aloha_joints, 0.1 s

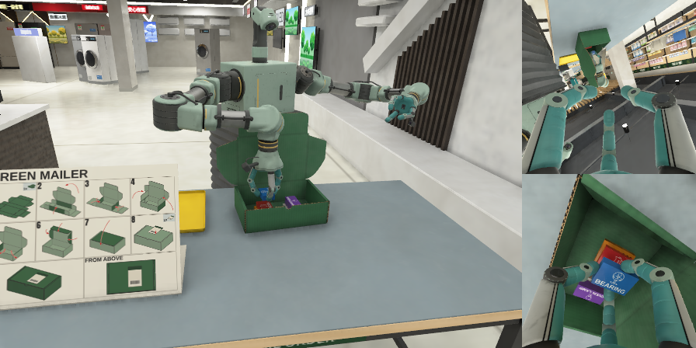R joints 85 57 -92 119 -128 103 54, 421 -271 86, 0 0 -100, -92 40 0, 40, tips 0 -25 146, 24 15 146, -26 15 147. L joints 45 72 -37 86 -57 93 -6, 461 329 273, 14 -96 -23, 97 18 -16, 41, tips 0 28 147, 24 -14 146, -25 -14 146. Torso joints 325. Base. Camera 1152 -873 553, -72 57 -39, 61 79 2
[0.787, 1.263, -0.639, 1.505, -0.994, 1.623, -0.110, 0.29, 0.000, 0.028, 0.147, 0.024, -0.014, 0.146, -0.025, -0.014, 0.146, 1.485, 0.987, -1.613, 2.083, -2.233, 1.804, 0.950, 0.28, 0.000, -0.025, 0.146, 0.024, 0.015, 0.146, -0.026, 0.015, 0.147, 0.325, 0.000, 0.000, 0.000]

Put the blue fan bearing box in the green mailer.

[0.786, 1.264, -0.639, 1.505, -0.993, 1.623, -0.110, 0.29, 0.000, 0.028, 0.147, 0.025, -0.015, 0.146, -0.025, -0.014, 0.146, 1.416, 0.979, -1.625, 2.068, -2.274, 1.745, 0.977, 0.18, 0.000, -0.017, 0.143, 0.005, 0.009, 0.139, -0.006, 0.007, 0.139, 0.325, 0.000, 0.000, 0.000]
